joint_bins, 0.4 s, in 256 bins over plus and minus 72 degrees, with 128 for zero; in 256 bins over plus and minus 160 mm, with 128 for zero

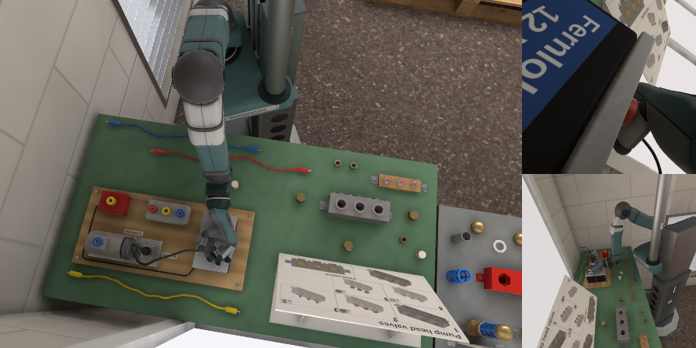R joints -77 49 126 -77 -80, 224 557 130, 76 62 -20, -62 78 6, 0, tips 15 36 105, 18 57 108, 6 45 63. Torso joints 700. Base. Camera 120 675 1174, -8 -28 -96, -97 26 1

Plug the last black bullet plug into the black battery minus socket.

128 125 130 129 128 0 128 128 128 128 128 128 128 128 128 128 128 128 128
